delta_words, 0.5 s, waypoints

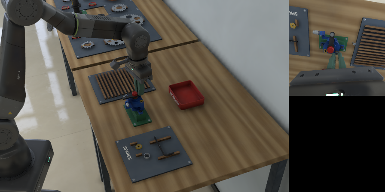R -56 857 1079, 0 100 0, -53 0 85, 9. Base. Camera 941, -3 63 77, 100 5 0

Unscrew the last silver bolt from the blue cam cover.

R left 8 away 3 ccw 64 close 9 B500500500
